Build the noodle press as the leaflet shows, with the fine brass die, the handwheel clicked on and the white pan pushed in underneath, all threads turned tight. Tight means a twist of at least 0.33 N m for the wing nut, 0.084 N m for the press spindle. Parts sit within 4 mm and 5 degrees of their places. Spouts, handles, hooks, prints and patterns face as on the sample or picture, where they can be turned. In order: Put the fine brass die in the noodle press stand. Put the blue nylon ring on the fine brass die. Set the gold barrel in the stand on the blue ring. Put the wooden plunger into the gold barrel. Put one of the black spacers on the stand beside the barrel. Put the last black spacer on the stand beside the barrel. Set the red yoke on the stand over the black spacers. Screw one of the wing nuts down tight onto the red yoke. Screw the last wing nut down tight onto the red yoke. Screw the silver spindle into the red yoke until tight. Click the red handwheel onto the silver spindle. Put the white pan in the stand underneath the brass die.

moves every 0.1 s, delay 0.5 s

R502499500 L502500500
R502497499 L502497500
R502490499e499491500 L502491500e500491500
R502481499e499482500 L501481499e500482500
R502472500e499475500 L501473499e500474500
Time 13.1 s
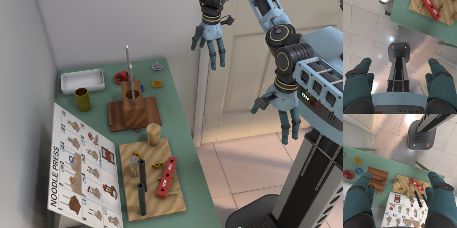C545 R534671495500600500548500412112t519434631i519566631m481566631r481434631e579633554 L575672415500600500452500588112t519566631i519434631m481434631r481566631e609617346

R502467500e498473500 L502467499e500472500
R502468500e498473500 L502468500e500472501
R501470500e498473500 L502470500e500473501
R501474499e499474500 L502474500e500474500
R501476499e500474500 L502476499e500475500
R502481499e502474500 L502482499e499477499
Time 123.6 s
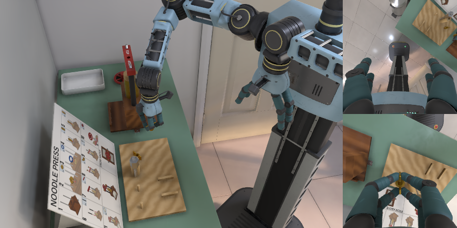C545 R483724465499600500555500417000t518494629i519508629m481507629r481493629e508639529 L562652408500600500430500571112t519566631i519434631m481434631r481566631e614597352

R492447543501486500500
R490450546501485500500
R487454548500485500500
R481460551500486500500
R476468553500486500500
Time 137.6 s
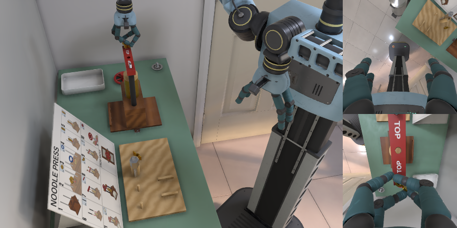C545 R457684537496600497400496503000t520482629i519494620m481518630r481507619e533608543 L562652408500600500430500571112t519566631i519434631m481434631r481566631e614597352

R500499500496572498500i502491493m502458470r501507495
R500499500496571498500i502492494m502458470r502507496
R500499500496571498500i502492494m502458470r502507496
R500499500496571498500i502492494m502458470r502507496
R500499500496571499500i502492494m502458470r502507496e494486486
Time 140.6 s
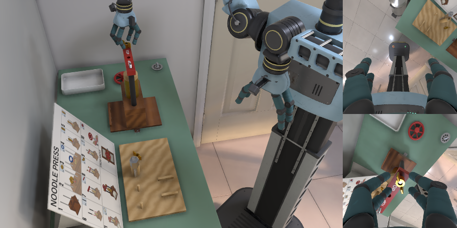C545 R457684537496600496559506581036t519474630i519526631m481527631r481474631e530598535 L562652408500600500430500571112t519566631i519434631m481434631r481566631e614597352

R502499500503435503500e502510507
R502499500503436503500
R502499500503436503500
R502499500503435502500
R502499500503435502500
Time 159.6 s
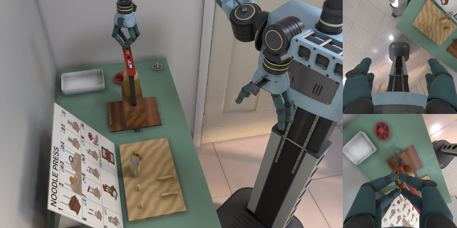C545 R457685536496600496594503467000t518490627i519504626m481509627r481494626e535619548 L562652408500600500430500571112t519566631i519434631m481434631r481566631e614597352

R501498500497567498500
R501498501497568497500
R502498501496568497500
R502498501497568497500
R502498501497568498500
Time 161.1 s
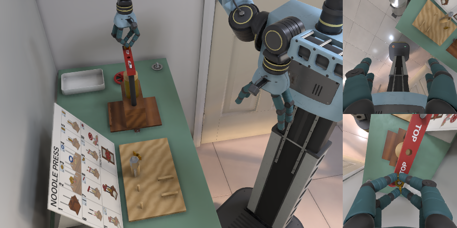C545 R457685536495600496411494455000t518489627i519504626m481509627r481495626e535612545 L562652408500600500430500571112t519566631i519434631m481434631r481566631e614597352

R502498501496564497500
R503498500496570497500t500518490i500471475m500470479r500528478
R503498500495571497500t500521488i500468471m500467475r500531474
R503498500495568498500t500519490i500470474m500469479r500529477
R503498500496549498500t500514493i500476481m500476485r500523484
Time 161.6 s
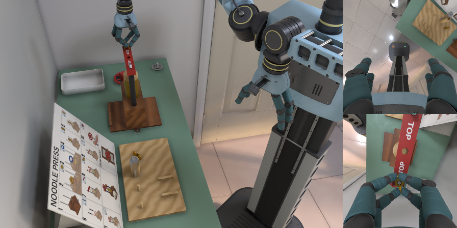C545 R457685536495600497403494476000t519489627i519504626m481509627r481495626e534611545 L562652408500600500430500571112t519566631i519434631m481434631r481566631e614597352

Rt500517491i500473478m500471482r500526482
Rt500521488i500471474m500467477r500528478
R503498500498503501500t501523486i500470472m500465474r500529476
hold
hold
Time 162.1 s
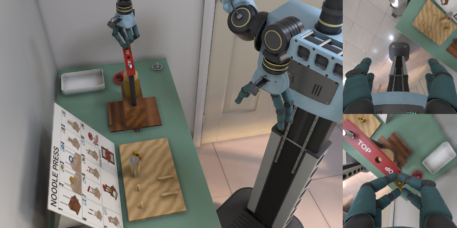C545 R457685536496600498424498565000t518488628i519503626m481510628r481496625e533606542 L562652408500600500430500571112t519566631i519434631m481434631r481566631e614597352

R503498500499493501500t501519490i500474478m500469481r500525482
R503498500499487502500t500514494i500481486m500477488r500518489
R503498500499487502500t500505498i500493496m500492497r500507497
Rt499500500i500499499m500501500r500501499
Rt500499500i500497499m500501500r500502499
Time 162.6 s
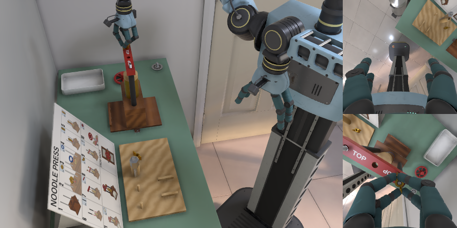C545 R457685537496600497429499571000t518487628i519502626m481511628r481496625e533606542 L562652408500600500430500571112t519566631i519434631m481434631r481566631e614597352

Rm500499500
R502499500499499500500
hold
Ri500494497r500504498
Ri500493496m500498499r500505498
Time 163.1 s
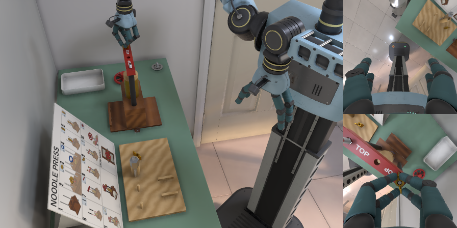C545 R457685536496600497421498562002t518488628i519506628m481511628r481493626e533607543 L562652408500600500430500571112t519566631i519434631m481434631r481566631e614597352

Rt500496500i500497496m500503499r500500498
hold
Rt500498500m500504499
R502499500m500501500
Rt500501500
Rm500499501r500501500
hold
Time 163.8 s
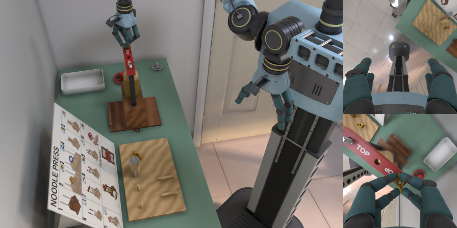C545 R457685536496600496421499561004t518486628i519507628m481512628r481493626e533607543 L562652408500600500430500571112t519566631i519434631m481434631r481566631e614597352

Ri500496498
hold
hold
Rt500492501i500511501m500508501r500488503
Rt500491502i500517503m500510502r500482505
Rt500491502i500519504m500510502r500483505
Ri500512504m500507502r500490503
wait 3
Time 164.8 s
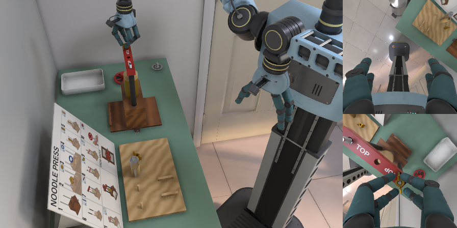C545 R457685536496600496421499561014t518481629i519511626m481517629r481487627e533607543 L562652408500600500430500571112t519566631i519434631m481434631r481566631e614597352

hold
R502496500
R502492499
R502485493500498500500
R502479484500494500500i500498500m500499500r500501500
R503477468500489500500t501503500i500493499m500494499r500506499
R504479454501484500500t501499500i500499500m500499500r500501500
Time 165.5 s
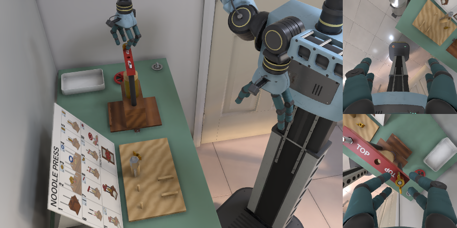C545 R457685536496600496421499561035t518474631i519526631m481526631r481474631e533607543 L562652408500600500430500571112t519566631i519434631m481434631r481566631e614597352

R507487442501480500500t500505499i500493498m500493498r500507498
R509495437501478499500t500499500i500500501m500500501r500500501
R511503435500478499500t500503500i500495499m500495499r500505499
R512511436500478499500t500498501i500501501m500502501r500498501
R511519438500478500500t500503500i500495499m500496499r500504499
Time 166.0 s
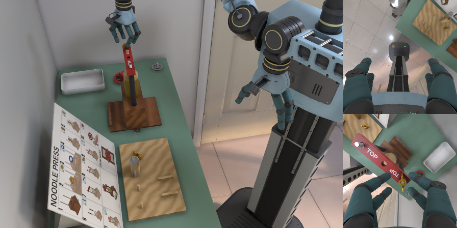C545 R457679532496600496417499556033t518475631i519524631m481524631r481475631e534606542 L562652408500600500430500571112t519566631i519434631m481434631r481566631e614597352

R511527442500477500500t500499501i500501501m500501501r500499501
R509536447500477500500t500503499i500496499m500495499r500505499
R508544453500478500500t500500501i500501500m500501500r500499500
R508551459500478500500t500504499i500496499m500496499r500504499
R508555464500478500500t500499501i500501501m500502501r500498501
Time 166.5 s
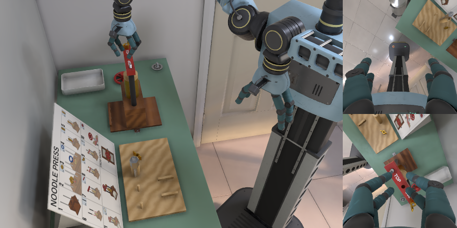C545 R460678504498600497403499526027t519477631i519520631m481520630r481479630e527608540 L562652408500600500430500571112t519566631i519434631m481434631r481566631e614597352

R508558468500477500500t500503499i500496499m500496499r500504499
R508559470500478500500t500499500i500501501m500502501r500498501
R508560472500478501500t500504499i500495499m500495499r500505499
R508560472501478501500t500502501i500502501m500501501r500499501
R508560473501477501500t500504499i500493498m500494498r500506498
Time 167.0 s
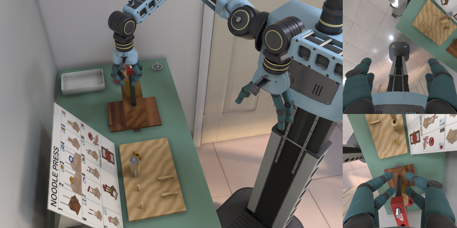C545 R463693484500600498400500496023t519479631i519518630m481518630r481481630e517617536 L562652408500600500430500571112t519566631i519434631m481434631r481566631e614597352

R508560473501477501500t500501501i500502501m500501501r500499501
R507560473500478501500
R507558474500478501500i500502501m500502501r500498501
R507553476501480501500i500501501
R506546480501483502500t500501500
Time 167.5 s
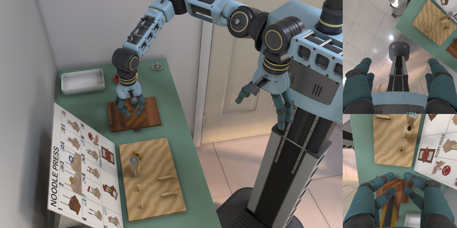C545 R465719471501600498407500464017t519482631i519515630m481516630r481484630e508636530 L562652408500600500430500571112t519566631i519434631m481434631r481566631e614597352

R505533485501488502500
R504521491500492501500
R502510496
hold
Ri500500499
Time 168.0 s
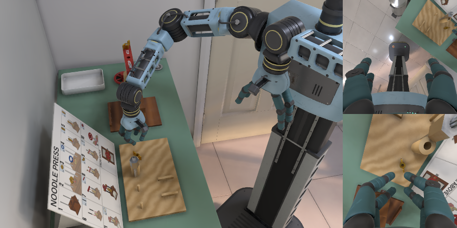C545 R468744460501600500423501436017t519483631i519516631m481516631r481484631e506658519 L562652408500600500430500571112t519566631i519434631m481434631r481566631e614597352

hold
hold
R502501500500499501500
R502503500500498501500
R502508500500497500500
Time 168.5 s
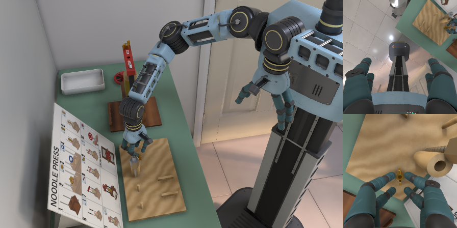C545 R469753456500600500431500428016t519484631i519516631m481516631r481483631e506664513 L562652408500600500430500571112t519566631i519434631m481434631r481566631e614597352

R502512500500497500500
R502515500
R502515500t500506499i500496500m500496500r500504500
R501511501500499500500
R501507501t500505500i500496500m500496500r500504500
R501503500i500496500m500496500r500504500
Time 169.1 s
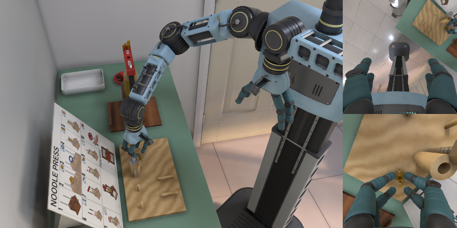C545 R469756456500600500433500426016t519484631i519516631m481516631r481483631e507666513 L562652408500600500430500571112t519566631i519434631m481434631r481566631e614597352

Rt500505498i500491497m500490497r500509497
Rt500501500i500498500m500498500r500502500
R501499500t500509496i500487494m500487494r500513494
Rt500521488i500471481m500471481r500529481
Rt500530479i500459465m500459465r500541465
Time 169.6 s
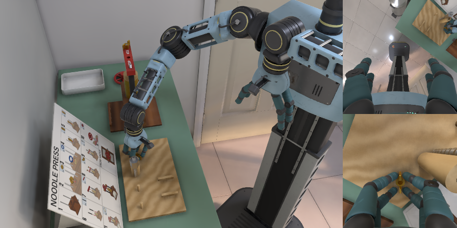C545 R469761456500600500434500425006t519490631i519512631m481512631r481488631e507668511 L562652408500600500430500571112t519566631i519434631m481434631r481566631e614597352

Ri500460465m500460465
hold
hold
R501497500
R501493500
R501485502500498501500
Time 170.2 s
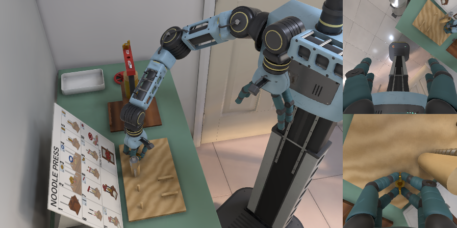C545 R469761456500600500434500425000t519494629i519508629m481507629r481493629e507668511 L562652408500600500430500571112t519566631i519434631m481434631r481566631e614597352

R500476505500494501500
R499465511500488500500
R497456516500483500500
R496450519500479499500
R495446521500477500500
R495445522500476499500
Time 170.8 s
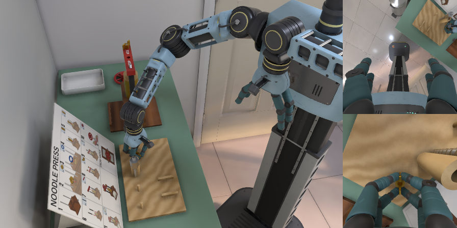C545 R469757456499600500436500423000t519494629i519508629m481507629r481493629e507666513 L562652408500600500430500571112t519566631i519434631m481434631r481566631e614597352

R495444522501476500500
R495444522501476499500
R495444522501476499500
R495445522500476499500
R495445523500476500500
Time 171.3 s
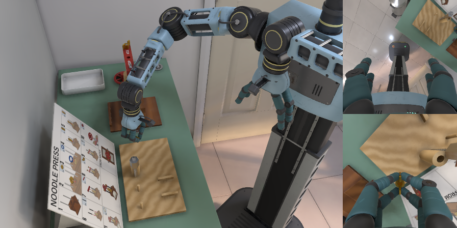C545 R466737464499600500460499408000t519494629i519508629m481507629r481493629e506651523 L562652408500600500430500571112t519566631i519434631m481434631r481566631e614597352

R495445523500476500500
R495445524500476500500
R494445525501475499500
R494446526501475499500
R493449529501476500500
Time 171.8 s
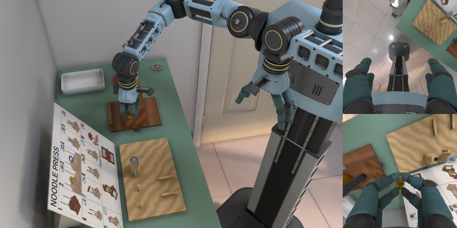C545 R464717472499600500491500400000t519494629i519508629m481507629r481493629e508637529 L562652408500600500430500571112t519566631i519434631m481434631r481566631e614597352

R493452533500476500500e518480511
R494458537500477500500e519482511
R495464539500478499500
R497475534501483500500
R498483525501487500500
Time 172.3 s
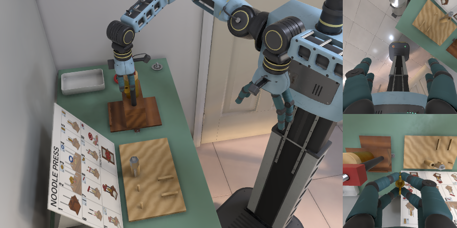C545 R461692484499600500530501405000t519494629i519508629m481507629r481493629e516619535 L562652408500600500430500571112t519566631i519434631m481434631r481566631e614597352

R500492514
R501496506
hold
R502499501500500500500
R502499500
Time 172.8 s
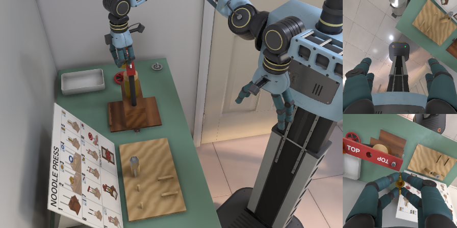C545 R458679498499600500554500416000t519494629i519508629m481507629r481493629e522613539 L562652408500600500430500571112t519566631i519434631m481434631r481566631e614597352

hold
R503499501t500527482i500460465
R505500502
R509500505
R514501509499500500500
R516503511
R515504510498500500500
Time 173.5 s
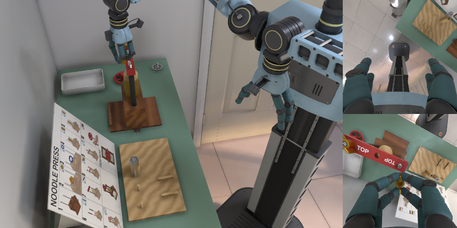C545 R458677500500600500558500419000t519494629i519508629m481507629r481493629e524612539 L562652408500600500430500571112t519566631i519434631m481434631r481566631e614597352

R512505507
R507506504
R504507502
R502507500
R502508500
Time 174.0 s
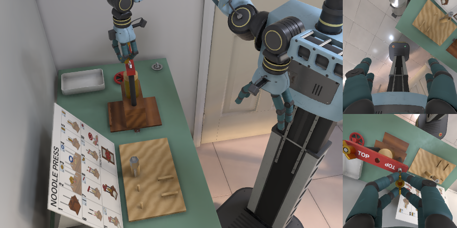C545 R462678502500600500558500418000t519494629i519508629m481507629r481493629e527610541 L562652408500600500430500571112t519566631i519434631m481434631r481566631e614597352

R502508500
R502507500
R502505500
R502503500
hold
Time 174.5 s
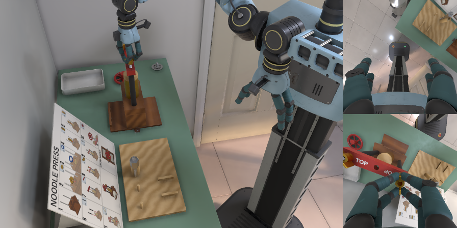C545 R464681504500600498558499419000t519494629i519508629m481507629r481493629e530609542 L562652408500600500430500571112t519566631i519434631m481434631r481566631e614597352

hold
R503500500500523500500
R503500500500545499500
R503500500500563499500
R503500500500568499500
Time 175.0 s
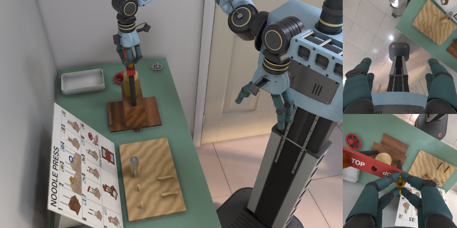C545 R464684504500600498558499419000t519494629i519508629m481507629r481493629e529610542 L562652408500600500430500571112t519566631i519434631m481434631r481566631e614597352

R503500500500570499500
R503500500500570499500
R502500500500570499500e497489492
R502500500500570499500
R502500500499570499500
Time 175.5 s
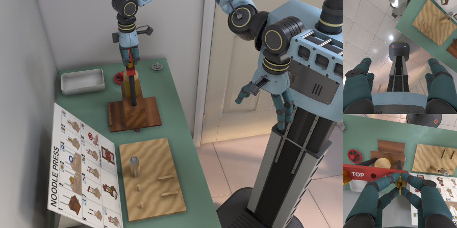C545 R464684504500600499513499401000t519493629i519507629m481507629r481493629e529608541 L562652408500600500430500571112t519566631i519434631m481434631r481566631e614597352

R502500500499570499500
R502500500499570499500
R502500500500570499500e498486490
R502500500500570499500
R502500500500570500500
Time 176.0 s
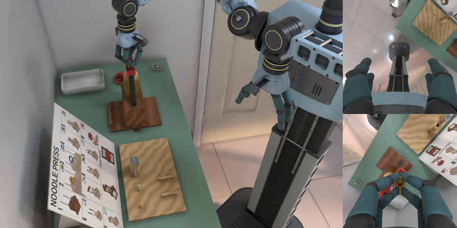C545 R464684504500600499429499429000t519494629i519508629m481507629r481493629e528604539 L562652408500600500430500571112t519566631i519434631m481434631r481566631e614597352

R502500500499570500500
R502500500499569500500e498484485
R502500501499569499500
R502500501500570499500
R502500501500570500500
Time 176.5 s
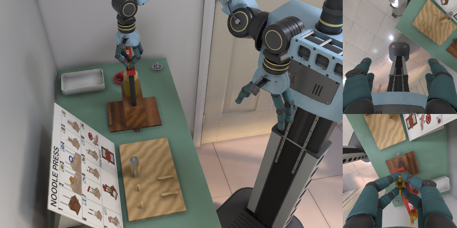C545 R464684504500600499403500523000t519493629i519508629m481507629r481493629e528599535 L562652408500600500430500571112t519566631i519434631m481434631r481566631e614597352

R502500501500570500500e498490489
R502500501500570500500e499496495
R502500501499566500500t500521487i500467475m500467475r500532476
R502500501500547500500t500508497i500487494m500487494r500512494
R502500501500525500500t500499500i500501500m500501500r500499500
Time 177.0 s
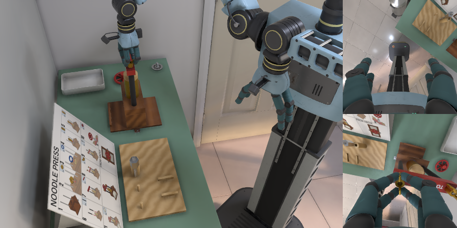C545 R464684504500600499478501597000t519493629i519507629m481507629r481493629e527591527 L562652408500600500430500571112t519566631i519434631m481434631r481566631e614597352

Rt500497500i500503500m500503500r500497500
Rt500496500i500505500m500505500r500496500
Rt500484501i500518501m500517501r500483501
Rt500481500i500516501m500517501r500482501
Rt500487501m500512501r500488501
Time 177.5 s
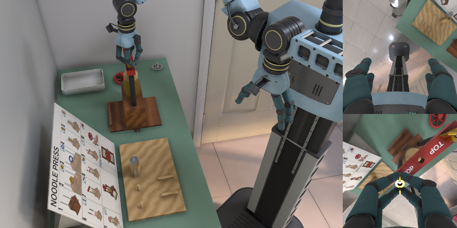C545 R464684504500600499561501579000t519492630i519508629m481508630r481492629e526589525 L562652408500600500430500571112t519566631i519434631m481434631r481566631e614597352

Rt500496500
hold
Rt500501500
R502499500
hold
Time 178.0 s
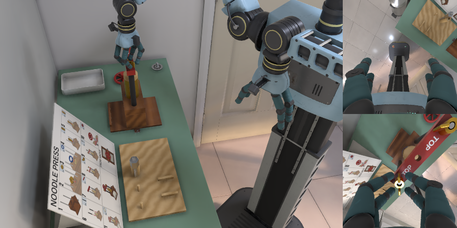C545 R464685504500600499564501576033t519474630i519523631m481523631r481476631e526589525 L562652408500600500430500571112t519566631i519434631m481434631r481566631e614597352

hold
R502499500500478500500
R502499500500456501500
R502499500500439501500
R502499500500434501500
R501499500500433501500
R501499500500433501500
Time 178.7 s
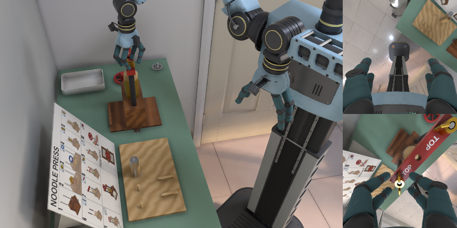C545 R464685504500600499564501577036t519473631i519526631m481526631r481474631e526589525 L562652408500600500430500571112t519566631i519434631m481434631r481566631e614597352

R502499500500433501500e500514511
R502498500500432501500
R502498500500432501500
R502498500500432501500
R502499500500432501500
